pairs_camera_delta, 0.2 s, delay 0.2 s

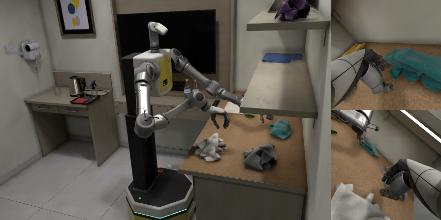R 330 93 1723, 24 91 35, 97 -21 -13, 22, tips 15 32 134, 25 70 135, 7 70 136, -11 70 131. L 693 65 1989, 19 95 23, -85 28 -44, 51, tips 13 -17 134, 25 -85 135, 6 -85 135, -11 -85 131. Base. Camera 887, -7 -93 -36

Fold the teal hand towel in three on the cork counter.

R: position x=+0 y=+0 z=+0 grip=-1 thumb thumb_x=+0 thumb_y=+1 thumb_z=+0 index index_x=+0 index_y=+1 index_z=+0 middle middle_x=+0 middle_y=+1 middle_z=+0 | L: position x=+19 y=+3 z=-4 rotation rx=-1.2 ry=-4.6 rz=-2.5 grip=+1 thumb thumb_x=+0 thumb_y=+0 thumb_z=+0 index index_x=+0 index_y=+0 index_z=+0 ring ring_x=+0 ring_y=+1 ring_z=+0 | base forward=+0 left=+0 turn_left=+0.0
